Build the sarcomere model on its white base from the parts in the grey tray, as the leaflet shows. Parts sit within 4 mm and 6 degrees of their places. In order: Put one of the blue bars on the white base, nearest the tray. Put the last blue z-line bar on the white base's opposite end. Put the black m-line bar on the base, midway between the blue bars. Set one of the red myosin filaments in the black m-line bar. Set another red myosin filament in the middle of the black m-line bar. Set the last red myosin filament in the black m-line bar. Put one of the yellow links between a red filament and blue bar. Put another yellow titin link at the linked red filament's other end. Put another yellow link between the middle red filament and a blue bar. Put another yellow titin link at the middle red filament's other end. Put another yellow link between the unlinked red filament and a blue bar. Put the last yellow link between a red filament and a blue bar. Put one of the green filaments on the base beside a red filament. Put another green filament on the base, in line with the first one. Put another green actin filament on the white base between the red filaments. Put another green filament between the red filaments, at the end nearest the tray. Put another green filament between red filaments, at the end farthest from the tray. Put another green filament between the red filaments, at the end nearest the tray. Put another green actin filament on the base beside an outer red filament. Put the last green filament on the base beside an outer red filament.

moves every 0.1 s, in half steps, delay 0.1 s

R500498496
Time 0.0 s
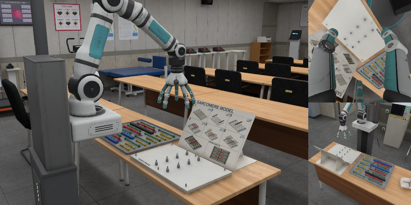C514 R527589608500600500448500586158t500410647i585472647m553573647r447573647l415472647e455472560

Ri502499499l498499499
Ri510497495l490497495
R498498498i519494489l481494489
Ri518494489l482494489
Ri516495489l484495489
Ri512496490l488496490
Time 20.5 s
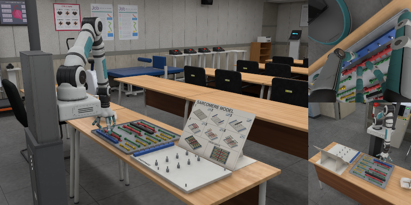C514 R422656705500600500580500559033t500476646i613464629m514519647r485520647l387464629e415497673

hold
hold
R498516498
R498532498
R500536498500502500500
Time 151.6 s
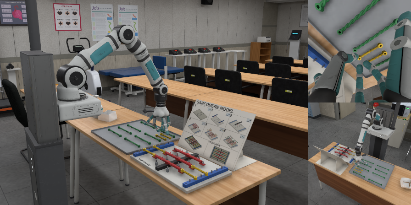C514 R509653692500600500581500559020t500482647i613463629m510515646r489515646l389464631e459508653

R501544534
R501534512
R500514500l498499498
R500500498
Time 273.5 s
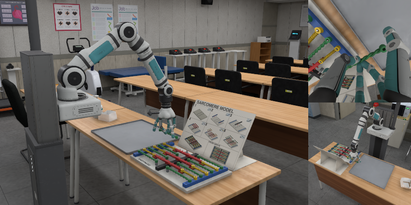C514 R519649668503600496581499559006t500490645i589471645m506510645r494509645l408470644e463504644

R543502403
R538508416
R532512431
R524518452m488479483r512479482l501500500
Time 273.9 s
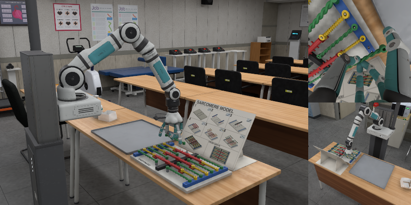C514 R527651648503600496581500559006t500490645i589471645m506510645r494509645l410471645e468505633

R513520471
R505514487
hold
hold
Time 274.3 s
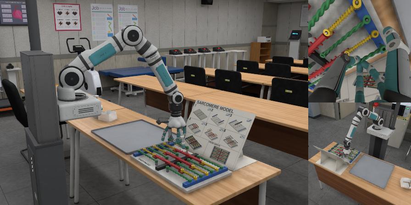C514 R530654643503600496581500559006t500489645i589471645m506509645r494509645l411471645e471508630

hold
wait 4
R498498500t500528478i514495491r511478482l486496491
Ri516495490l485495490
Ri516495489l485495490
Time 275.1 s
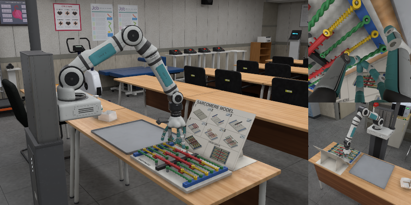C514 R530654643504600496581500559006t500489645i595469642m506509645r494509645l405469642e471508630

R498498498i513496490l486496489
Rr512478482
Rl494498495
hold
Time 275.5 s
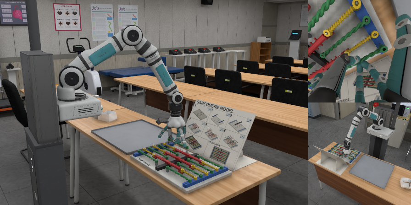C514 R530654643504600496581500559006t500490645i610464631m506509645r494509645l390465630e471508630

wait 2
R498502498500498502500
R498506498
R498512498498498502500
R500514498
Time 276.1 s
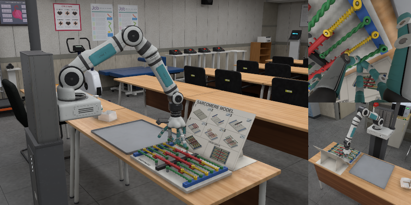C514 R530655643503600496580500560006t500490645i611464630m506509645r494509645l388464629e472509630

R500518500500500500500
R500518500
hold
R498502498
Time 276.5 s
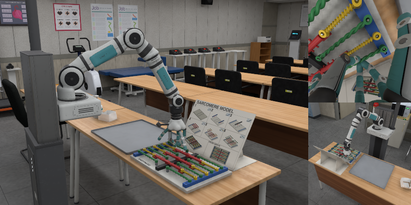C514 R530659643502600495580501560006t500489645i611464630m506509645r494509645l388464629e473512630

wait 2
Rt500515490m494489492r506488492
Rt500501500m500499500r500499500
Rt500499500m500501500r500501500
hold
Rt500500499m500500499r500500499
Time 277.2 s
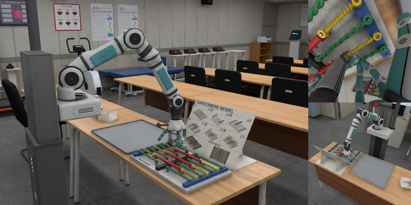C514 R530659643502600495580501560009t500487646i611464630m507511646r493511646l388464629e473512630

Rt500500499m501500499r499500499
Rt500498499m502502499r498502499
Rm502502500
Rt500498500m502502500
Rt500498501m501501501r499501501
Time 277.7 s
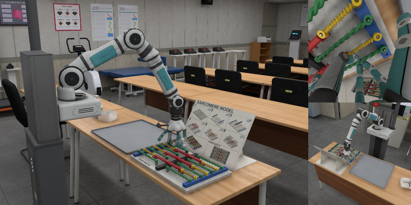C514 R530660643502600495580501560013t500486645i611464630m508512645r492512645l388464629e473512630

Rt500498501i501500500r499501501l499500500
Rt500498501m501501501r499501501
Ri501500500r499501501
Rm501501501
Rt500499500
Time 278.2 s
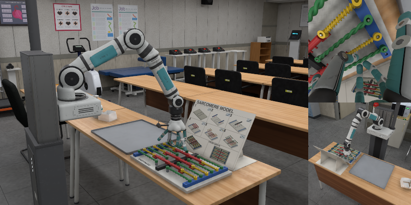C514 R530660643502600495580501560018t500483646i613464629m510514646r490514646l387463629e473512630

R500490500
R500476500
R498456498
R496436498
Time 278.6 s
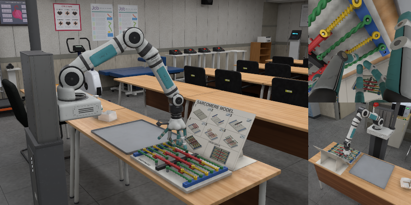C514 R530656643502600495580501560019t500482646i613464629m510515647r490514646l387464629e473511630

R494418505
R489408511
R478406522
R463414538502500502500
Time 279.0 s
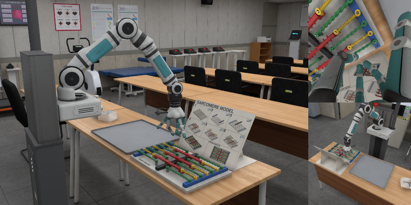C514 R528639645503600495580501560019t500482646i613464629m510515647r490514646l387464629e465500629

R449434553504500502500
R438462564504500502500
R433484573
R429494575502500504500
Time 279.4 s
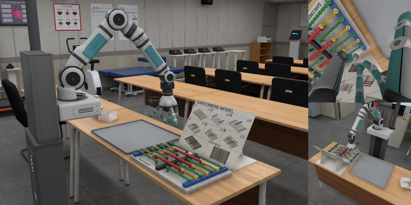C514 R517627657502600497580500560019t500482646i613464629m510515647r490514646l387464629e453490631

R431498573504500504500
R436500566
R445498555
R456498544
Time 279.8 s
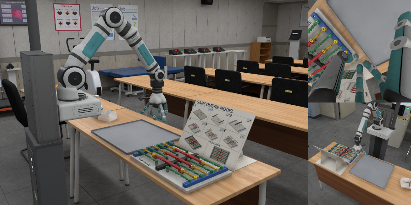C514 R502627672501600499580500560019t500482646i613464629m510515647r490514646l387464629e447487637

R471498529502500502500
R487498511
hold
R500498498502500500500
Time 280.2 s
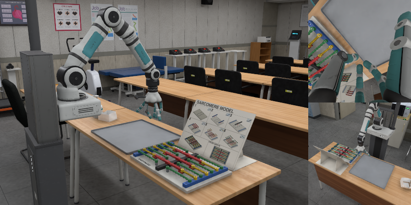C514 R497627678500600499580500560019t500482646i613464629m510515647r490514646l387464629e444486640

R500498498
hold
Rt500496500m502503500r497503500
Rt500493500m504506500r495506500
Rt500490500m506508500r493509500
